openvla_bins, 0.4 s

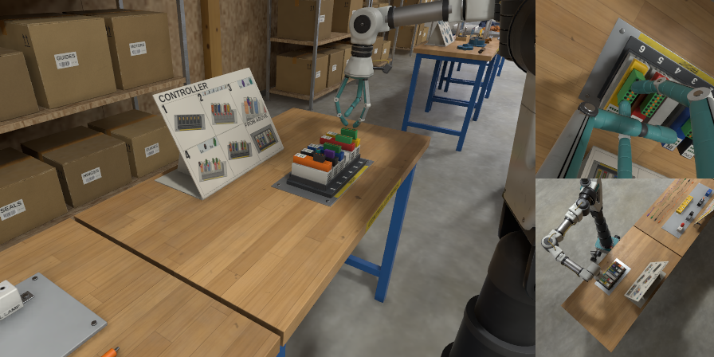R 264 -176 1175, -3 88 48, -55 39 -74, 44, tips 0 53 154, 14 8 199, -14 8 199. Base. Camera 1398, 2 -88 -48

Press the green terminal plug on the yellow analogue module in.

127 134 131 126 130 127 63 128 128 128 128 128 128 128 128 128 128 128 128
